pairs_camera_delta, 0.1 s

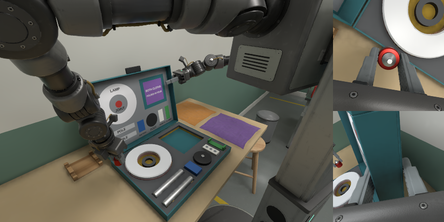R -3 -162 918, -88 41 -24, -39 -32 87, 40. L -179 175 611, 12 69 72, 92 19 -34, 30. Base. Camera 546, 2 -88 -47

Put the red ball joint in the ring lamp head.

R: position x=+1 y=+0 z=-1 grip=-1 | L: position x=+52 y=-12 z=+28 rotation rx=+0.1 ry=+0.1 rz=-0.1 grip=-6 | base forward=+0 left=+0 turn_left=+0.0
